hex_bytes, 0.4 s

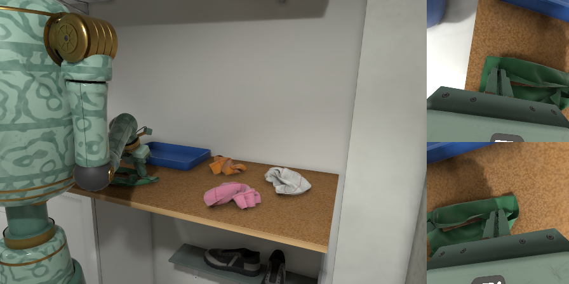R -261 402 1097, 17 91 38, 90 1 -43, 6. L -422 411 1182, 19 91 38, 90 -1 -43, 6. Base. Camera 440, 0 25 97, 100 -1 0

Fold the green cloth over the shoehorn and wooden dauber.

7DB8068017F87E67FBF377C47F781480480D802F2D800800800
